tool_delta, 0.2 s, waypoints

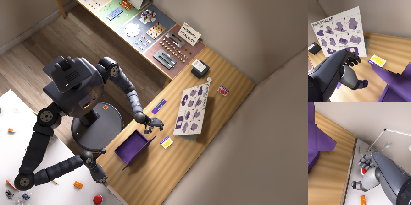R -188 1482 52, 1 100 1, 57 0 -82, 52, tips 14 13 125, 21 80 125, 3 80 125, -13 81 121, -28 83 109. L 168 1520 352, 11 96 -27, -97 3 -26, 59, tips 14 -10 124, 21 -84 126, 4 -84 125, -12 -85 121, -28 -87 109. Base. Camera 1683, 10 93 35, 99 -10 0

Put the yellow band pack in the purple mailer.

R500500500500500500499t500500500i500500500m500500500r500501500l500501500 L514485504496498519505t501503500i500497500m500497500r500497500l500498500 B500500500
